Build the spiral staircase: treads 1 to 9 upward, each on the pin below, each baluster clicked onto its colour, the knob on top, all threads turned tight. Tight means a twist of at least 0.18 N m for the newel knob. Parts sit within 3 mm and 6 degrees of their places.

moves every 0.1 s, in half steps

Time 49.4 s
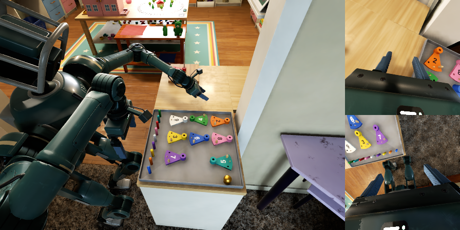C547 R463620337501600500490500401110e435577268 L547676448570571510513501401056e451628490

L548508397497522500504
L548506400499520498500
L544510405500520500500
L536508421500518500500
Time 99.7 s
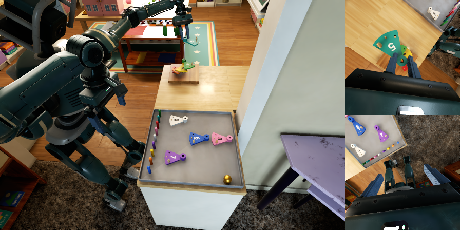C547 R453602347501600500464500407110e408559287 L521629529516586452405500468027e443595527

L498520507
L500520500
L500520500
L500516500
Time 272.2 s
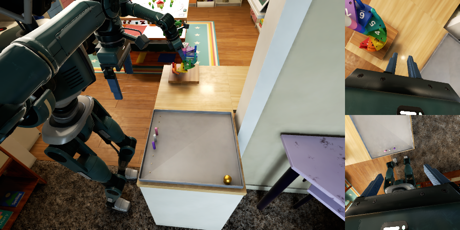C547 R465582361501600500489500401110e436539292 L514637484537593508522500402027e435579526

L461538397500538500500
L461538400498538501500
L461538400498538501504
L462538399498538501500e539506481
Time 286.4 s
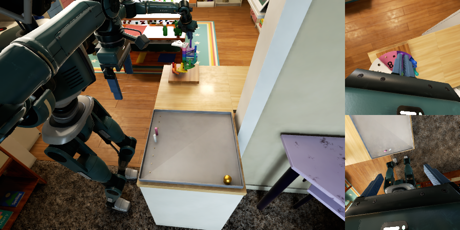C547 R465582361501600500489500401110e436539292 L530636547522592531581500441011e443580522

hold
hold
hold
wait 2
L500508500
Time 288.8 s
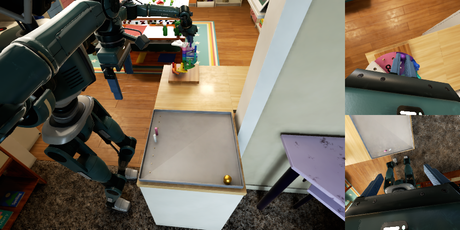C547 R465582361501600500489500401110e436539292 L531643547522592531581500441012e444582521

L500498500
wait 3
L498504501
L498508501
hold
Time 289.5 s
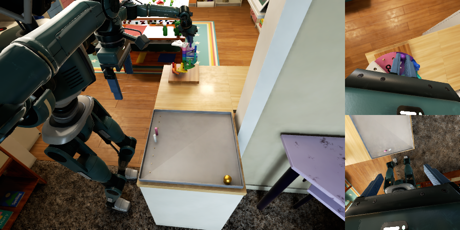C547 R465582361501600500489500401110e436539292 L531643547522592531581500442012e444582521

L500502500500500500510
L500502500500500500509
hold
hold
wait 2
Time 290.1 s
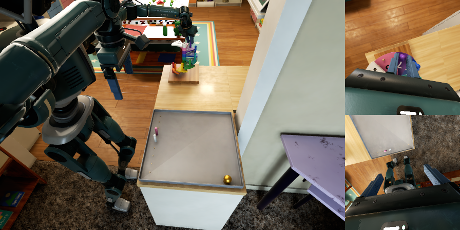C547 R465582361501600500489500401110e436539292 L531644547522593531581500442021e444582521

L498484497
Re500502500 L494466492500502500503e492482506
L485450479500504500500
L474446465500506500504
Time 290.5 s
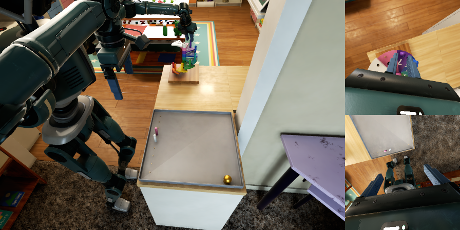C547 R465582361501600500489500401110e436539292 L529638545523593530580500440024e442580523

L460456443500516500500
L452474421500528500500
L452498409498536501500
L456518401498538501500
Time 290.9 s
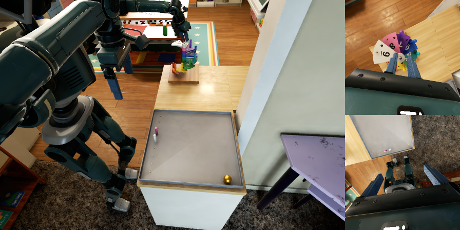C547 R465582361501600500489500401110e436539292 L520631530528592526568500427026e430579528

L460532395498538501500
L464536395498538501503
L465538392498540501500
L463538393498540501500
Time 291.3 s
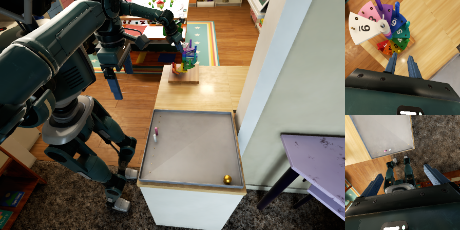C547 R465582361501600500489500401110e436539292 L512639507534592517545500411029e425580530

L464538395498540501500
L464538395500538500500
L463538393500538500500
L463536393498538501503e531504492
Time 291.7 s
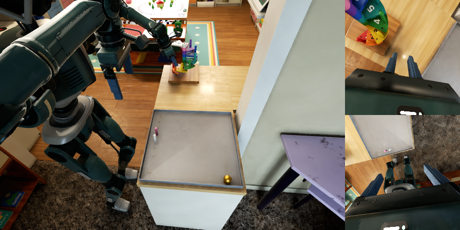C547 R465582361501600500489500401110e436539292 L504647485537592507518501402029e428582529

L464536395498538501500e536504488
L465536396498538501500e546510481
L463536396498540501500e549512479
L461536394500540500500
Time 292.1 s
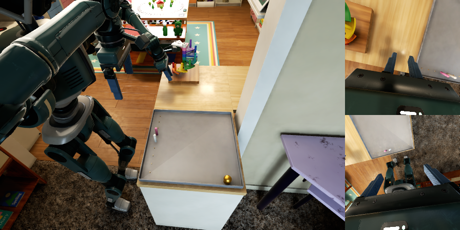C547 R465582361501600500489500401110e436539292 L496654462537593496489500401032e437583525

L463536396500538500500
L463536396498538501503
L463536396497538500500e564528452
L461536394499538498500e570526443
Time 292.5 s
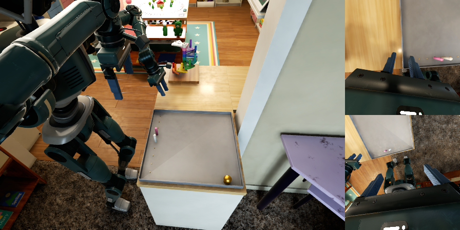C547 R465582361501600500489500401110e436539292 L488662439535593485461500408035e451589516

L463536396500538500500
L463536396500538500500
L463534400498538501500
L464532405498536501503e548532424
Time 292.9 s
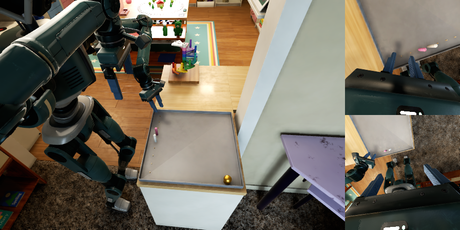C547 R465582361501600500489500401110e436539292 L480670417529593476437500422035e464597501

L469528418500530500500e540524430
L476522433500524500500e529520441
L484516455500516500500e517514460
L490510473498510501500
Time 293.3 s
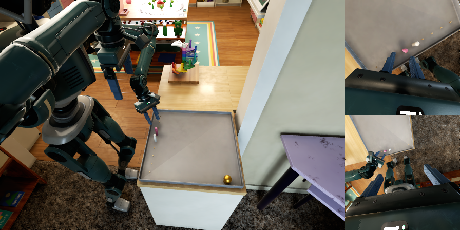C547 R465582361501600500489500401110e436539292 L475675403525593472425500434038e471601488

L496504488
L498500497500502500500
hold
hold
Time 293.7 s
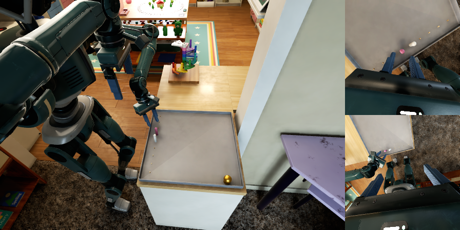C547 R465582361501600500489500401110e436539292 L474676400523593471422500437038e471602487

hold
L505514496500500500495
L507530492500500500490
L510542490
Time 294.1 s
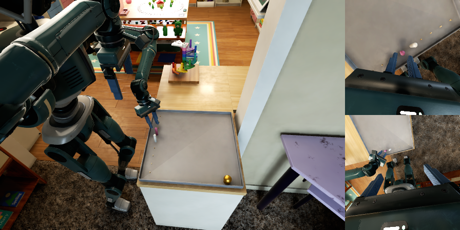C547 R465582361501600500489500401110e436539292 L475680399523593471422500437028e471603486

L509544488
L508534491
L505522494
L502510496
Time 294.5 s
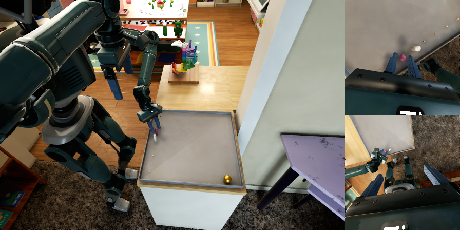C547 R465582361501600500489500401110e436539292 L477686398523593471422500437028e471608483

L500504500
hold
L500500500500500500472
hold
hold
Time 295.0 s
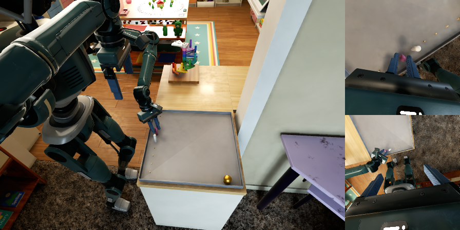C547 R465582361501600500489500401110e436539292 L477687398523593471422500437017e471608483

hold
hold
hold
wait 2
L500482500
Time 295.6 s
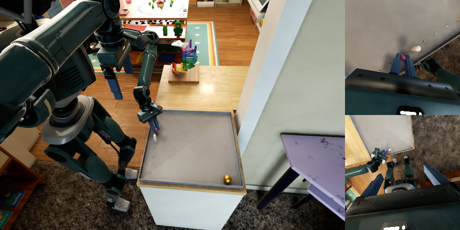C547 R465582361501600500489500401110e436539292 L477686398523593471422500437013e471608483

L500462500e508476507
L501438502e512462509
L501422502e511456512
L503420510500496500500e507452520
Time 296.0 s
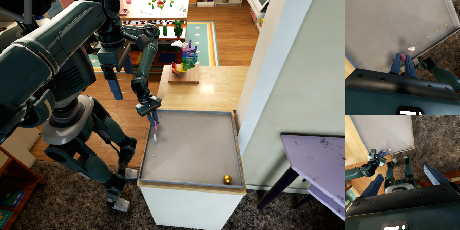C547 R465582361501600500489500401110e436539292 L477672398524593471423500437013e473601485

L505426524500492500500
L513442548500484500500
L519456573500474500500
L525466594500468500500
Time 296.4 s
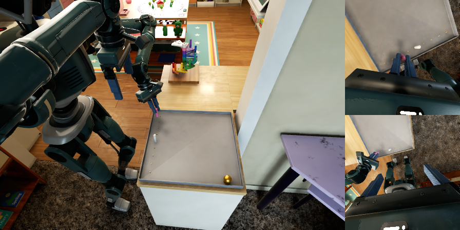C547 R465582361501600500489500401110e436539292 L480660410528593474433500426013e469593495

L525472601500464500500e445470583
L526474605500462500500e437468579
L526474605503464500500e432472576
L526474605503464500500e427476569
